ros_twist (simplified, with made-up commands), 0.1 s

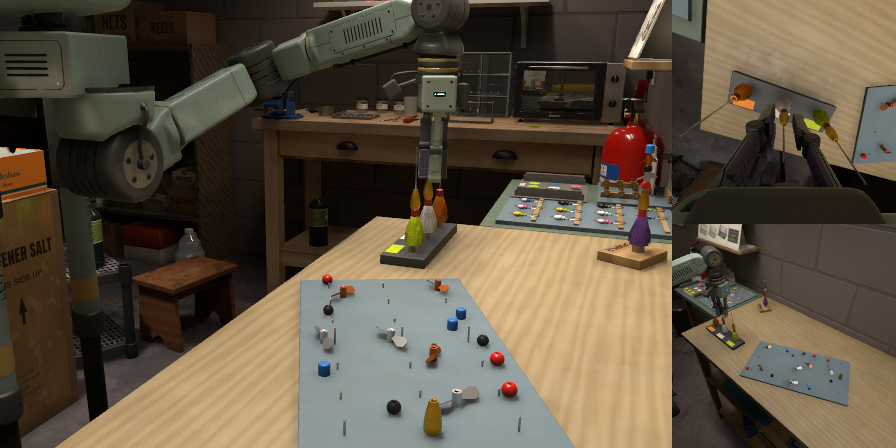R 697 138 131, 0 0 -100, 1 -100 0, 22. Base. Camera 597 -918 310, -5 97 -25, 100 5 0

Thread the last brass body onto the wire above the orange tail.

twist: {linear: {x: -0.001, y: -0.005, z: 0.185}, angular: {x: 0.00, y: 0.00, z: 0.00}}
gripper: {position: 0.021}
cmd_vel: {linear: {x: 0.000, y: 0.000}, angular: {z: 0.00}}
